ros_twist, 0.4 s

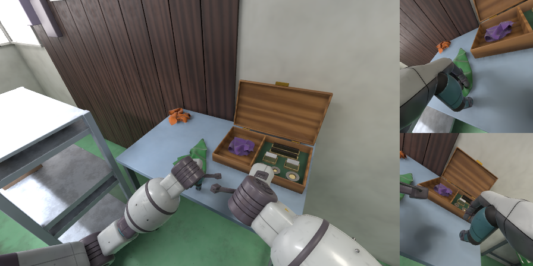R 704 -137 989, 26 0 -97, 97 -1 26, 34, tips 21 31 153, 30 85 154, 6 85 154. L 706 118 872, 4 2 -100, -82 -57 -5, 33, tips 22 -31 153, 30 -85 154, 6 -85 154. Base. Camera 289 -205 1554, 65 45 -61, 52 -85 -8

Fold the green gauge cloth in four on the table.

right_twist: {linear: {x: 0.000, y: 0.000, z: 0.000}, angular: {x: 0.00, y: 0.00, z: 0.00}}
right_gripper: {position: 0.034}
right_thumb: {thumb_x: 0.000, thumb_y: 0.000, thumb_z: 0.000}
right_index: {index_x: 0.000, index_y: 0.000, index_z: 0.000}
right_middle: {middle_x: 0.000, middle_y: 0.000, middle_z: 0.000}
left_twist: {linear: {x: -0.001, y: 0.002, z: 0.017}, angular: {x: 0.01, y: -0.02, z: 0.00}}
left_gripper: {position: 0.033}
left_thumb: {thumb_x: 0.000, thumb_y: 0.000, thumb_z: 0.000}
left_index: {index_x: 0.000, index_y: 0.000, index_z: 0.000}
left_middle: {middle_x: 0.000, middle_y: 0.001, middle_z: 0.002}
cmd_vel: {linear: {x: 0.000, y: 0.000}, angular: {z: 0.000}}
